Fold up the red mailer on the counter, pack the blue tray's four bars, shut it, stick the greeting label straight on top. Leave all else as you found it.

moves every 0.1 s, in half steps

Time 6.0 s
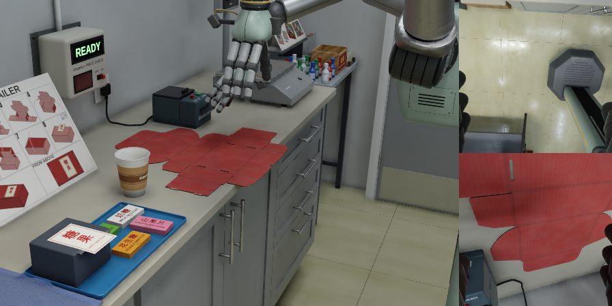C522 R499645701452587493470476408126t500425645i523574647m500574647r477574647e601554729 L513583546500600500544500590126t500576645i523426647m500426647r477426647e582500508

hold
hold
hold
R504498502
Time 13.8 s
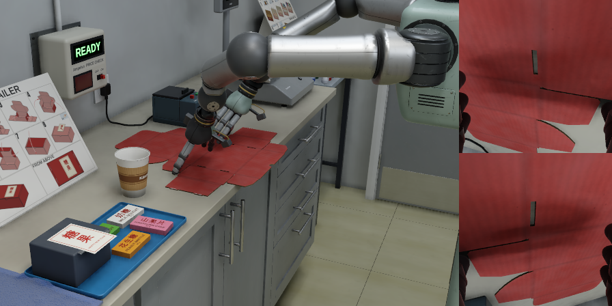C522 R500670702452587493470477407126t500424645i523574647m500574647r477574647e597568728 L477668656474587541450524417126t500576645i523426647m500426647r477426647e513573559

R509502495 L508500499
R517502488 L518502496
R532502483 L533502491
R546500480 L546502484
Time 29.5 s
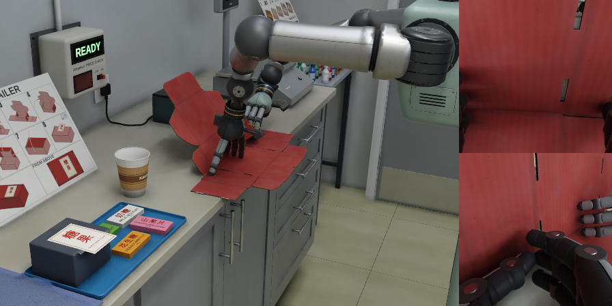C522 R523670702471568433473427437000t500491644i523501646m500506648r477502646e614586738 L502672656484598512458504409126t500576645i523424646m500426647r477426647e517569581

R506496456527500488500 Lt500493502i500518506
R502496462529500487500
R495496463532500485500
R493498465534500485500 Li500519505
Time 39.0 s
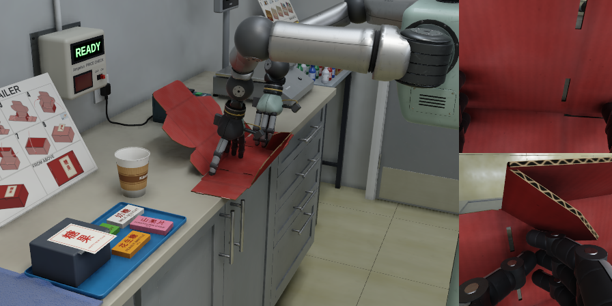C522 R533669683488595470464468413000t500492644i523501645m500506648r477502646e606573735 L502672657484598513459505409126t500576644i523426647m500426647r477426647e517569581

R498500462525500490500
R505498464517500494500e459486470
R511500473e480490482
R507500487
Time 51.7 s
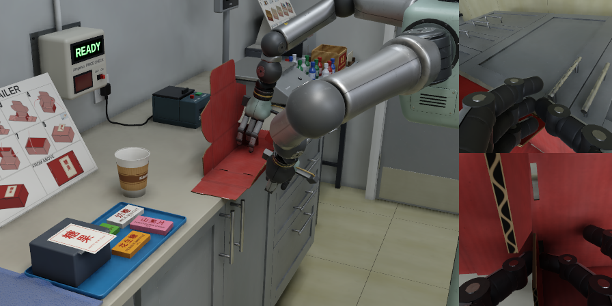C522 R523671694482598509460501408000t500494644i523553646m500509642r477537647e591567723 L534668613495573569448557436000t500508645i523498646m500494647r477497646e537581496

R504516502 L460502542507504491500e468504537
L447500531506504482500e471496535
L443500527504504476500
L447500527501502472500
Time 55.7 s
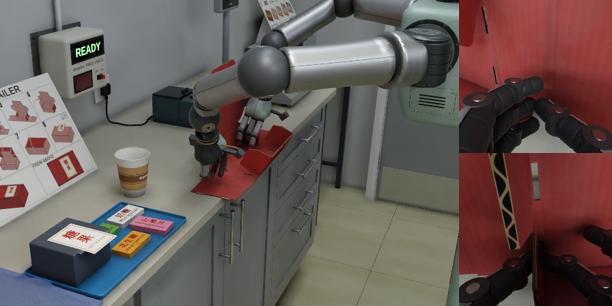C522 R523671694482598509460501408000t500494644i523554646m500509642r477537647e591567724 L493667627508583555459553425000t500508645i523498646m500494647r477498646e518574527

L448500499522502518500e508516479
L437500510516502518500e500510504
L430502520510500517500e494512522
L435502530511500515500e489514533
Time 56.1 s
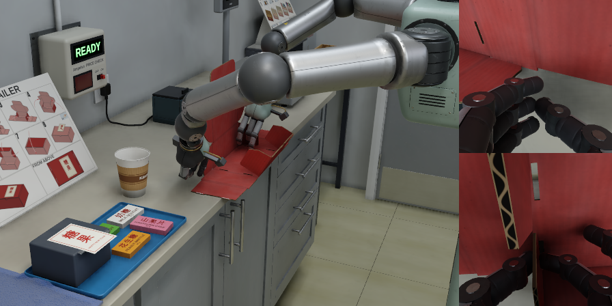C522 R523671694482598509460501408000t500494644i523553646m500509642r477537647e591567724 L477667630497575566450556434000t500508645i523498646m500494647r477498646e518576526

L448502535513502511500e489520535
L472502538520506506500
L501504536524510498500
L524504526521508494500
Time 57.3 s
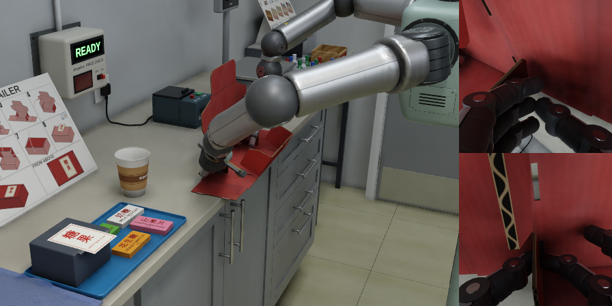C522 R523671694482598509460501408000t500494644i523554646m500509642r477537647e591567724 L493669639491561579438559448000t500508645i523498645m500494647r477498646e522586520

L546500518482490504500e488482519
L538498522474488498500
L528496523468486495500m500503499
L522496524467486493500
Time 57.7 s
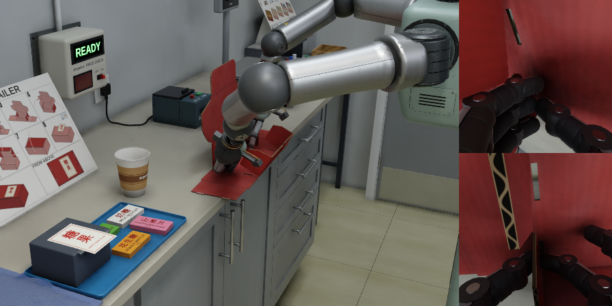C522 R523671694482598509460501408000t500494644i523553646m500509642r477537647e591567724 L501669643486575564445548432000t500508645i523498646m500494647r477499645e518581527

L520496524467486491500
L516496526465488493500
L513496529462488494500
L511496533464488495500
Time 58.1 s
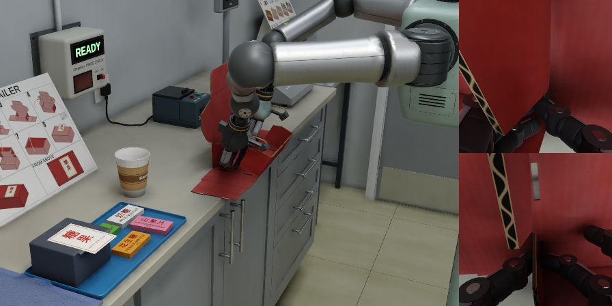C522 R523671694482598509460501408000t500494644i523553646m500509642r477537647e591567724 L505669648485590542454531417000t500508645i523498646m500494647r477500645e514575546

L507496535466490495500
L501496534476492496500
L495496532486496495500
L494498518t500497499m500504499
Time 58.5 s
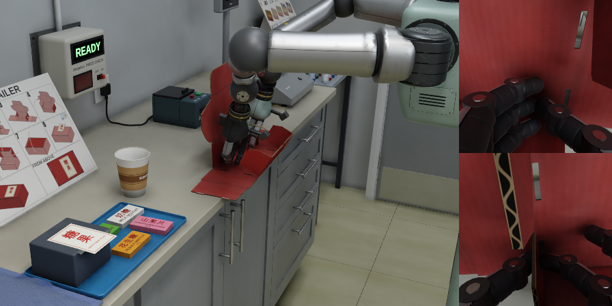C522 R523671694482598509460501408000t500494644i523554646m500509642r477537647e591567724 L505669655487595528458520411000t500508645i523498646m500494647r477500645e514572565

L497498506
hold
hold
hold
Re491508491 L510474497t500501500i500495502m500500499r500494502e500480500
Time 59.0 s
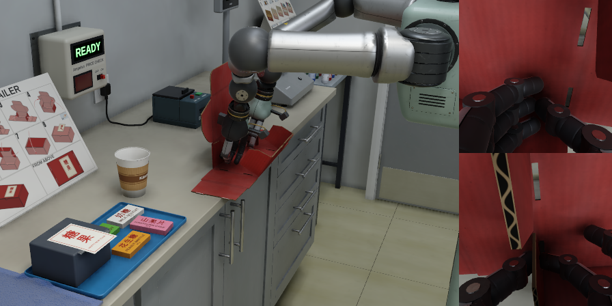C522 R523671694482598509460501408000t500494644i523554646m500509642r477537647e591567724 L505669655487595528458520411000t500508645i523498646m500494647r477499645e514572566

L521446492500500502500t500519502i500478504m500482502r500477504
L521426490500498502500t500535501i500464502m500469501r500464503
L515422487502496500500t500539500i500462500m500466500r500464501
L512430477504486498500i500475498r500472498
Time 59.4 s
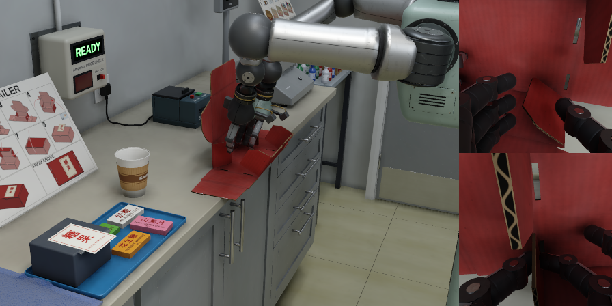C522 R523671694482598509460501408000t500494644i523554646m500509642r477537647e591567724 L509654653486595528459520411049t500535647i523467649m500468649r477468649e514563563

L516450461507476495500t500517498i500483498m500482498r500481497
L517470443511462491500r500490498e500492434
L517488429515450489500i500495499e503502422
L517502423517446490500
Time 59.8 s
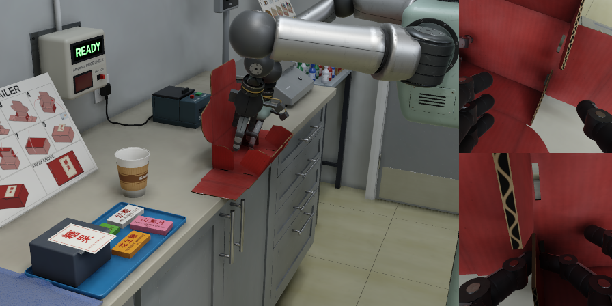C522 R523671694482598509460501408000t500494644i523554646m500509642r477537647e591567724 L512647644483594531481528406081t500551645i523451647m500451647r477451647e514561548

L519510421519446490500
L523516424521446490500
L525524426523444490500
L529534428525446492500
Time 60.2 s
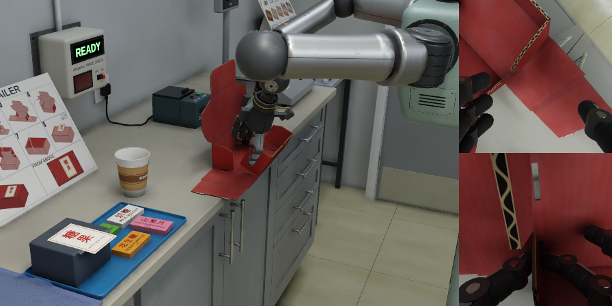C522 R523671694482598509460501408000t500494644i523554646m500509642r477537647e591567724 L516650625475589538528544415084t500552645i523450647m500450647r477450647e518568528

L531540429527446494500
L533544431528448497500e545546410
L532548433528448497500e555548411
L529542442526454496500e562544417
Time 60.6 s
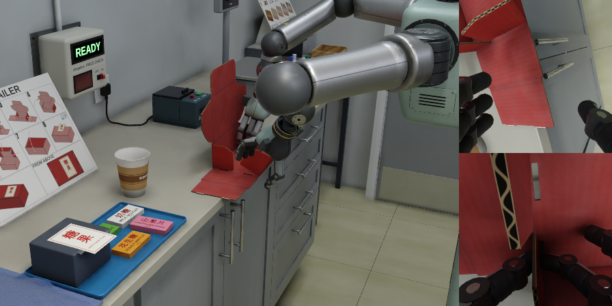C522 R523671694482598509460501408000t500494644i523554646m500509642r477537647e591567724 L522658611464583543557556440084t500552645i523450647m500450647r477450647e527578508

L529536450522460496500
L522528458518468498500
L510516477510482501500
L503504494
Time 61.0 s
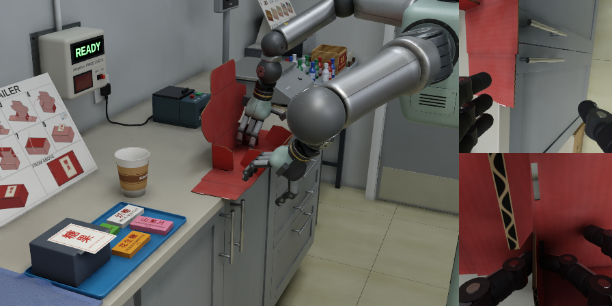C522 R523671694482598509460501408000t500494644i523553646m500509642r477537647e591567724 L527666600453577543572562468084t500552645i523450647m500450647r477450647e539584495

hold
hold
hold
hold
L502498502
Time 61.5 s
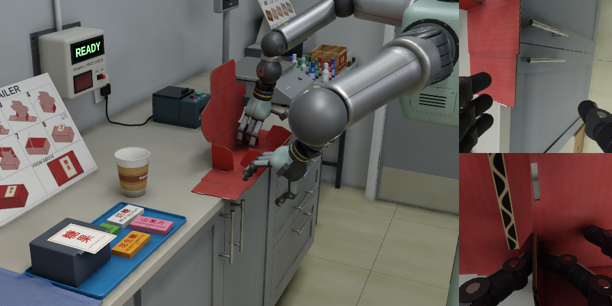C522 R523671694482598509460501408000t500494644i523553646m500509642r477537647e591567723 L526666600453577543572562468084t500552645i523450647m500450647r477450647e539584494

hold
hold
Lt500501500i500499500m500499500r500502500
L500500502r500513500
Lr500508502
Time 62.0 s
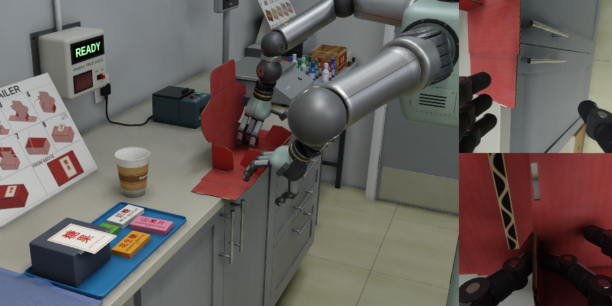C522 R523671694482598509460501408000t500494644i523553646m500509642r477537647e591567724 L526666600453577543571562468085t500552645i523449647m500449647r477457647e539584495

Lr500513500
Lr500513499
Lr500513499
Lr500513498
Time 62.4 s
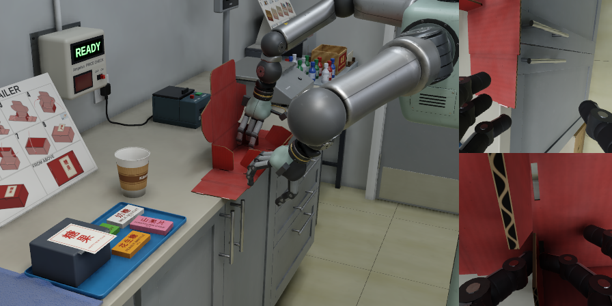C522 R523671694482598509460501408000t500494644i523553646m500509642r477537647e591567724 L526666600453577543571562468086t500553645i523449647m500449647r477471647e539584495

Lr500513497
Lr500512497
Lr500512496
Lr500512496
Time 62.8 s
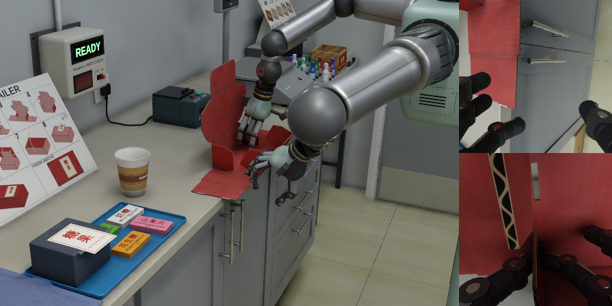C522 R523671694482598509460501408000t500494644i523553646m500509642r477537647e591567724 L526666600453577543571562468086t500553645i523449647m500449647r477484643e539584495

Lr500512495
Lr500511495
R504518502502500500500 Lr500511494
R504518502500500500500 Lr500511494
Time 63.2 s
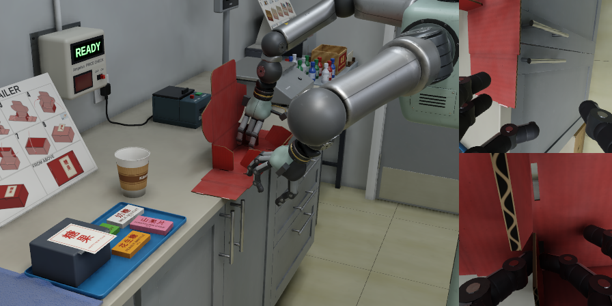C522 R523672694481598508460500408000t500494644i523554646m500509642r477537647e592567724 L526666600453577543571562468086t500553645i523449647m500449647r477500636e539584495

Lr500510493
Lr500510493
Lr500509493
Lr500509492
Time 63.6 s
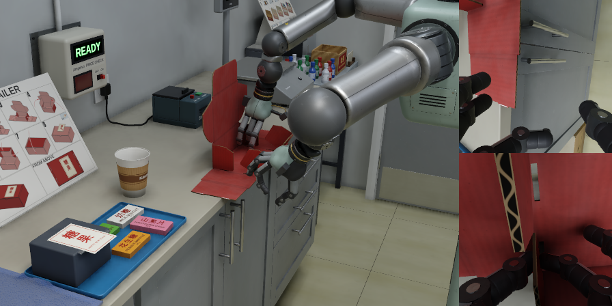C522 R523672694481598507460499408000t500494644i523553646m500509642r477537647e592567724 L526666600453577543571562468086t500553645i523449647m500449647r477511628e539584495

Lr500508492
Lr500508492
Lr500507492
R504514500 Lr500505493
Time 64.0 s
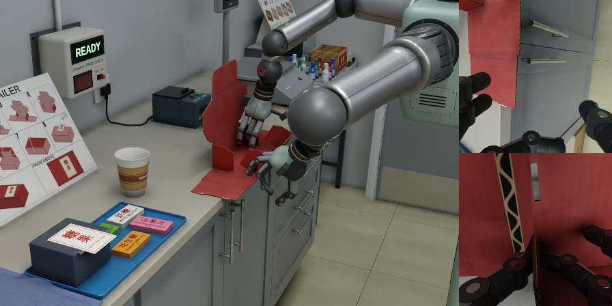C522 R523672694481598507460499408000t500494644i523553646m500509642r477537647e592567724 L526666600453577543571562468086t500553645i523449647m500449647r477521618e539584495

Lr500503495
Lr500501496
Lr500501496
Lr500500496
Lr500500496
L502502502r500500496
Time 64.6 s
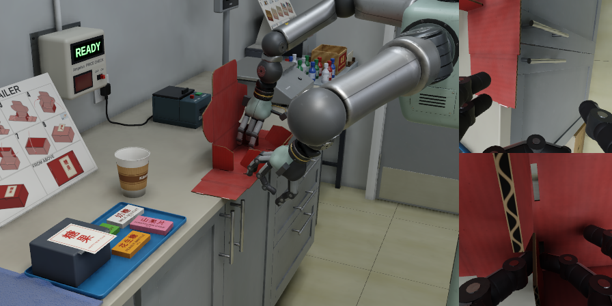C522 R523672694481598508460499408000t500494644i523553646m500509642r477537647e592567724 L526666600453577543571562468086t500553645i523449647m500449647r477523610e539584495

L504516502502498504500r500500496e510524497
L506530503501496508500r500500496e516546496
L506536501501496510500r500500496e516556501
L506536503501496510500r500500496e513564511
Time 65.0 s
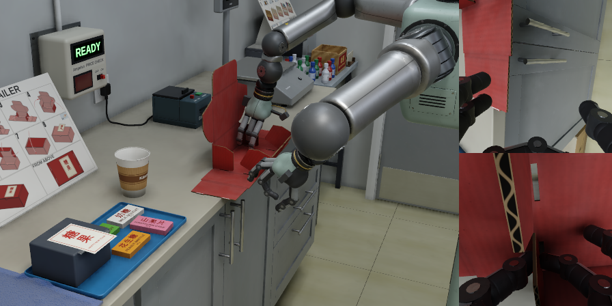C522 R523672694481598508460499408000t500494644i523554646m500509642r477537647e592567724 L527671600448574543569565470086t500553645i523449647m500449647r477523605e541592495

L504540500501494512500r500500496e512578521
L504546500503494514500r500499496e515590532
L502552500502494516500r500499496e521594538
L500556500502492516500r500499496e520588544
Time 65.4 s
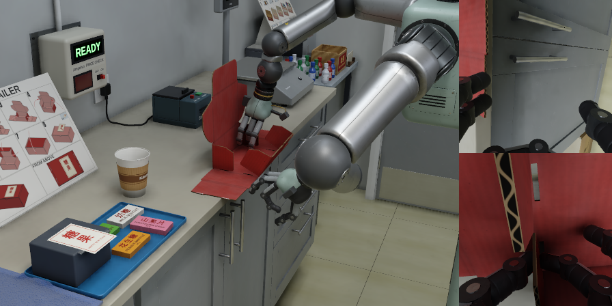C522 R523672694481598508460499408000t500494644i523554646m500509642r477537647e592567724 L528680600442570541566571473086t500553645i523449647m500449647r477522600e545610500

L498562502502492516500e518576546
L491562507502494516500e514562542
L481550510503496514500e507540533
L471534513e496516522
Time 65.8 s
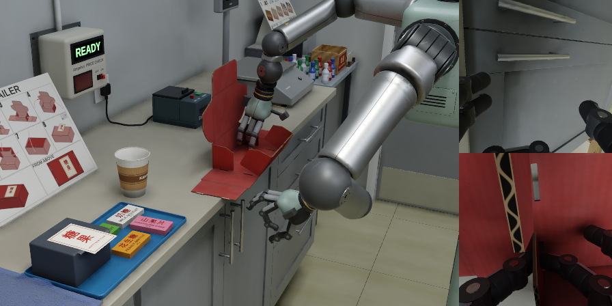C522 R523672694481598508460499408000t500494644i523554646m500509642r477537647e592567724 L525694601431561539557579478086t500553645i523449647m500449647r477522597e547623508

L464520515502498504500e489502513
L462504515
L469486511500500500500
L479472506500502498500
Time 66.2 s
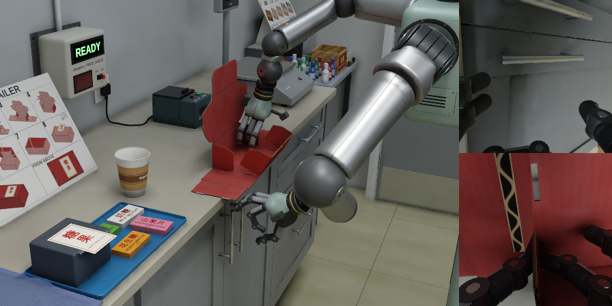C522 R523672694481598508460499408000t500494644i523554646m500509642r477537647e592567724 L517695604430559539556580479086t500553645i523449647m500449647r477522597e545621510

L490456501502504498500
L496446500506508499500
L502444502513512495500
L501442506517516494500
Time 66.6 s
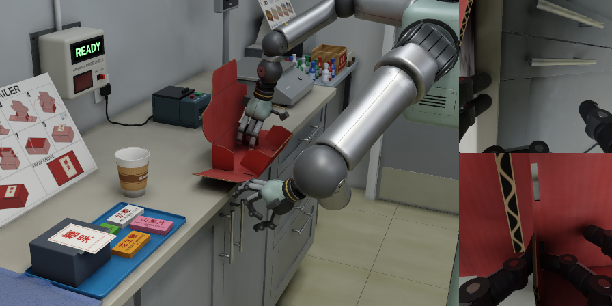C522 R523672694481598508460499408000t500494644i523554646m500509642r477537647e592567724 L516684605433559546556580480086t500553645i523450647m500449647r477522597e544613503

L505442513517518492500i500498500
L508446517517520490500i500497499
L510450519517520486500i500496499
L510454521518518482500i500495499
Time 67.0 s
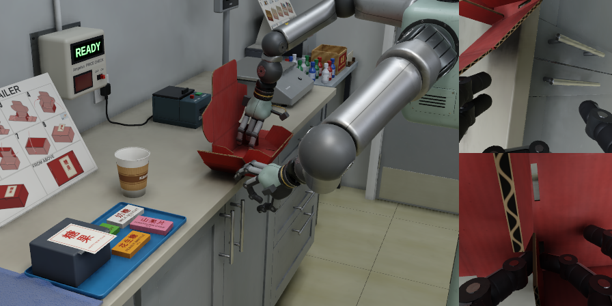C522 R523672694481598508460499408000t500494644i523554646m500509642r477537647e592567724 L518672608445556562560578482086t500553645i523449646m500449647r477522597e545599494

L510458525518510478500
L510464527519504474500
L507468529519498472500i500499500e490476499
L509470529517496469500i500502501
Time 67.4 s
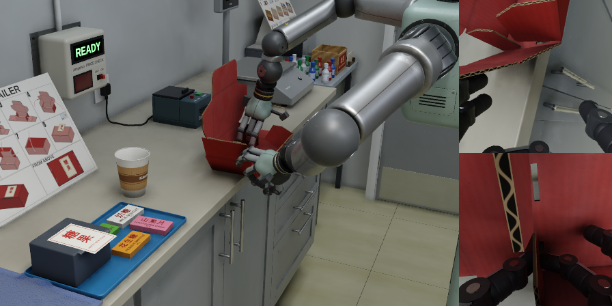C522 R523672694481598508460499408000t500494644i523553646m500509642r477537647e592567724 L520664614458556572573568490086t500553645i523447646m500449647r477522597e544592492

L509470531517494469500i500504501
L509472531519494470500i500505502
L511474533520494476500i500504501
L515478536520496484500
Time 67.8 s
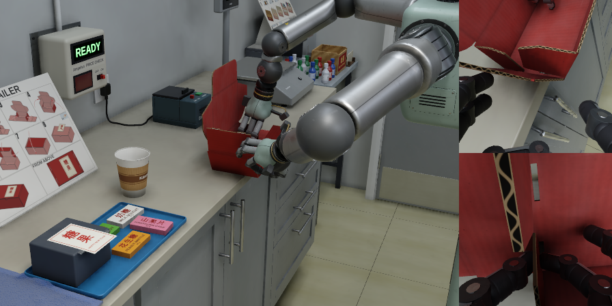C522 R523672694481598508460499408000t500494644i523553646m500509642r477537647e592567724 L521659620466554577585553500086t500553645i523452648m500449647r477522597e543591493

L520482540522498500500i500498499
L516488542521500512500i500495498
L506492539513508513500i500494497
L497494536505514511500i500494497
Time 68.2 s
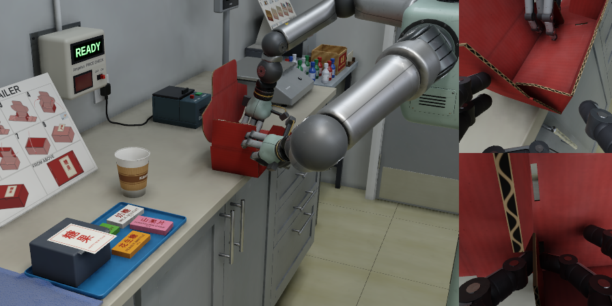C522 R523672694481598508460499408000t500494644i523553646m500509642r477537647e592567724 L525655629467541585584553507086t500553645i523448646m500449647r477522597e541597497

L485496533497520508500i500495498
L477498530492524503500i500498501
L474498524490524499500i500504503e472476521
L478500518490524497500e474476522
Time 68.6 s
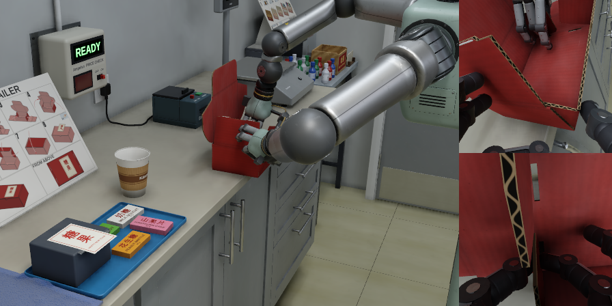C522 R523672694481598508460499408000t500494644i523553646m500509642r477537647e592567724 L521654636480543588583556492086t500553645i523444646m500449647r477522597e536595501

L482500516490526495500t500501500i500505503e476482524
L488502517491528491500i500507502e473484528
L492504517489532489500t500502500i500508501
L497506516489534487500t500501501i500508500
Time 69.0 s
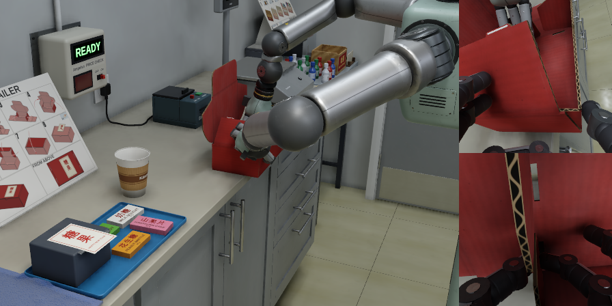C522 R523672694481598508460499408000t500494644i523553646m500509642r477537647e592567724 L518655639501549587581550471088t500555645i523450648m500449647r477522597e531591507

L497508516490532483500i500505499
L499510516488528481500t500495500i500496499
L499510516482522478500t500494499m500502500
L499510514476516480500t500493499m500504500
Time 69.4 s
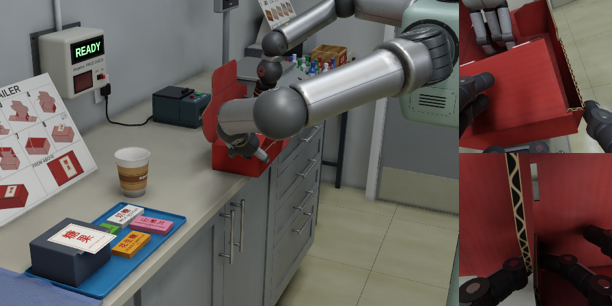C522 R523672694481598508460499408000t500494644i523553646m500509642r477537647e592567725 L518656641523553581579538452089t500554645i523452647m500447646r477522597e524589516

L499510512471508487500m500506500
L501508508466502495500t500498500m500507501
L501506506463498505500t500502501
L502506504463496511500t500505501e477464554
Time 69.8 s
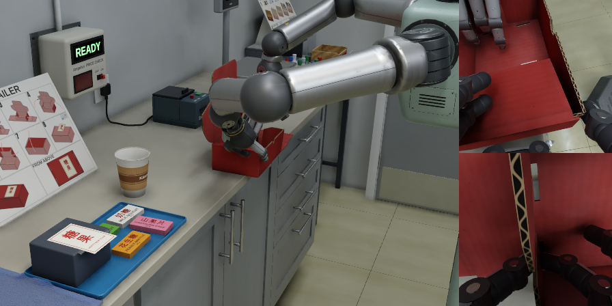C522 R523672694481598508460499408000t500494644i523554646m500509642r477537647e592567725 L518658643531567567579521443084t500552644i523449647m500450646r477522597e519585527

L502504502462496515500t500501500m500499500
L504504502464496515500t500499500m500496500
L504504502464496515500m500494500
L500504502464496515500m500494500
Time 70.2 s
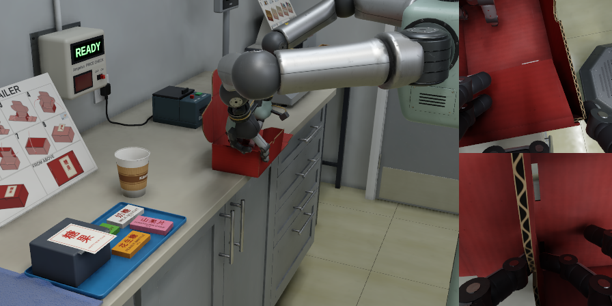C522 R523672694481598508460499408000t500494644i523554646m500509642r477537647e592567724 L518658644521585548579515441086t500553645i523449647m500449647r477522597e515577539

L500504504464496517500e488460585
L500504504464496517500m500499500
L500502504464496517500m500502500
L500502504464496515500m500506500e503462597
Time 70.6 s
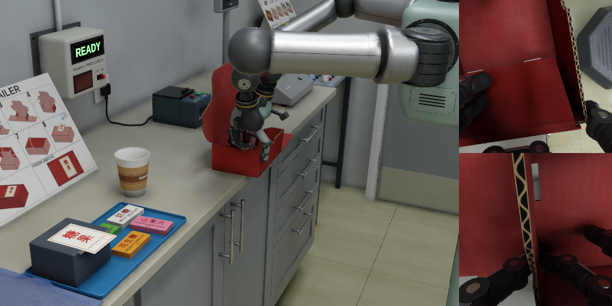C522 R523672694481598508460499408000t500494644i523554646m500509642r477537647e592567724 L518659644507597522579508439090t500554645i523449647m500446647r477522597e513569557

L502502504466496515500m500508500
L502502504471496513500t500500501m500510500e517466594
L500502502483498508500m500511500
L500500498t500501501
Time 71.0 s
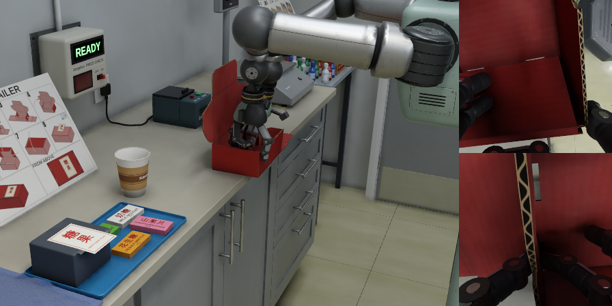C522 R523672694481598507460499408000t500494644i523555646m500509642r477537647e592567724 L518660645497600503580504440086t500555645i523449647m500451646r477522597e516562575

R502512498 Lm500507501
Lt500497499m500496500
Lt500495498m500493500
Lt500494498m500491500
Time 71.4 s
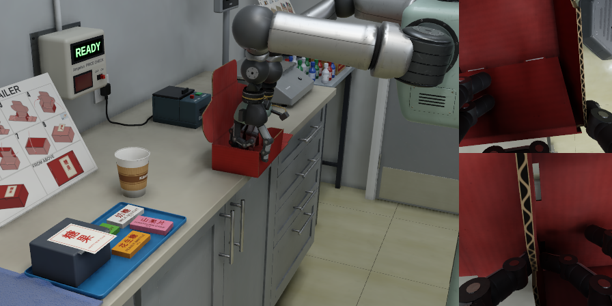C522 R523672694481598508460499408000t500494644i523555646m500509642r477537647e592567724 L519660645497600502580504440084t500554645i523449647m500452646r477522597e516562575

Lt500496498m500492500
R502514498 Lt500499500
Lt500503501m500499500
Lt500501502m500505500
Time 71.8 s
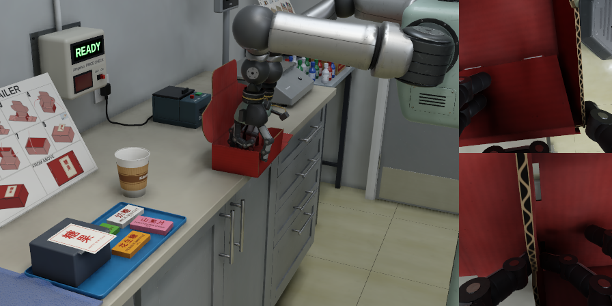C522 R523672694481598508460499408000t500494644i523555646m500509642r477537647e592567724 L519660645497600502580504440090t500552644i523449647m500444646r477522597e516562575

L498500498498502498500t500500501
L499502492498516498500m500509500
L501504486498530498500m500512500
L500502482498534498500t500500501m500513501
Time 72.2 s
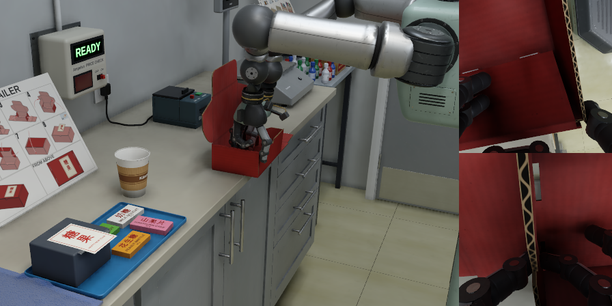C522 R523672694481598507460499408000t500494644i523555646m500509642r477537647e592567724 L519660644498600502572503430087t500553645i523449647m500448646r477522597e516561574

L498502484500534500500t500499500m500511501
L495502486500534500500m500508501
L497502490498526498500m500504501e502488500
L499502494498512498500m500501501e502494504
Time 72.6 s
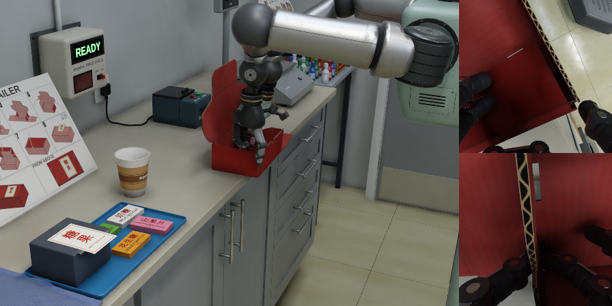C522 R523672694481598508460499408000t500494644i523554646m500509642r477537647e592567725 L518660641498600502553503415082t500552645i523449647m500453647r477522597e516559572

R504514500 Lm500498501
Lt500501500m500495500
L500500498500500500500m500493499
Lm500493499
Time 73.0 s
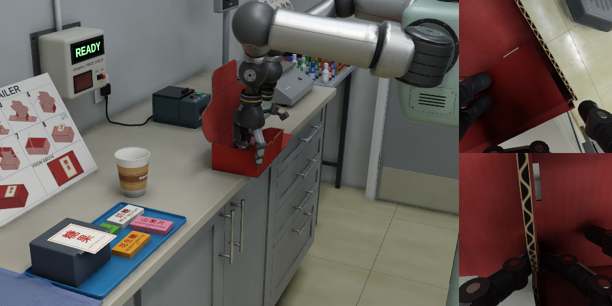C522 R523672694481598508460499408000t500494644i523555646m500509642r477537647e592567725 L518660641498600502552503415087t500552645i523449647m500448647r477522597e516559572

Lm500496498
Lm500501499
L498500498500504500500m500506500
L495502493498510500500m500511501
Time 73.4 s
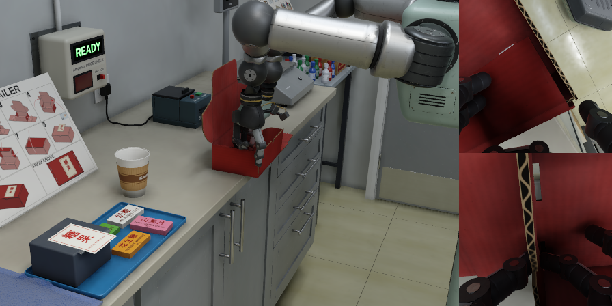C522 R523672694481598507460499408000t500494644i523555646m500509642r477537647e592567725 L518660641498600502551503414091t500552645i523449647m500444645r477522597e516559571

L491502491498522500500m500513501
L489502491498530500500m500513501
L489502491500534502500m500511501
L489504493499534506500m500510501
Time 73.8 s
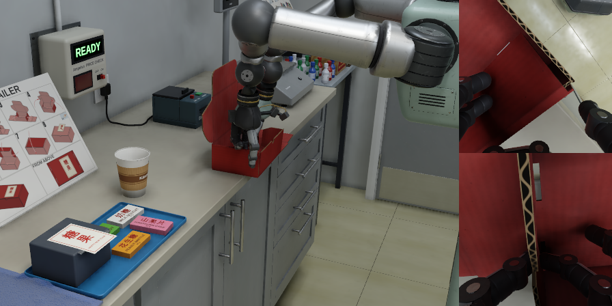C522 R523672694481598507460499408000t500494644i523555646m500509642r477537647e592567725 L515660640498600502532503405084t500552645i523449647m500451646r477522597e516558570

L491504493499532510500m500508501
L490504495501530514500m500505501
L490506495502530518500m500502501e502488500
L490506495502530518500m500499501
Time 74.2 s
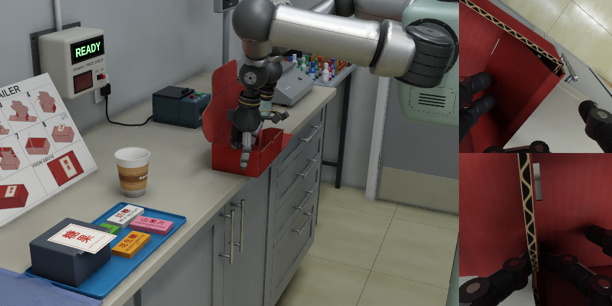C522 R523672694481598508460499408000t500494644i523555646m500509642r477537647e592567725 L513661639488599505508506401082t500552645i523449647m500452647r477522597e516556570

L490504495500528520500m500496500
L490504497500526522500m500494500
L490504499500526524500m500495499
L492502501500526524500m500498499
